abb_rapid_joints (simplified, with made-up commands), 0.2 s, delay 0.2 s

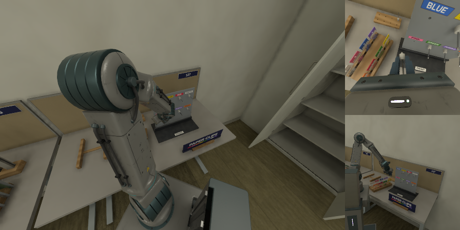R joints 20 10 -63 138 83 31 -127, 222 -394 261, 46 -41 -79, -47 -87 17, 14. Torso joints 610. Base. Head -69 43. Camera -48 73 787, 26 -69 -68, -94 -35 0
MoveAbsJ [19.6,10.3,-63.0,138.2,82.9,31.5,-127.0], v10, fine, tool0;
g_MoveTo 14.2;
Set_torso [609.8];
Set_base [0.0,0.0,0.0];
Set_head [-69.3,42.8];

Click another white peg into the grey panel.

MoveAbsJ [34.8,32.9,-53.0,133.4,107.7,46.9,-132.5], v500, fine, tool0;
g_MoveTo 5.1;
Set_head [-69.2,42.8];
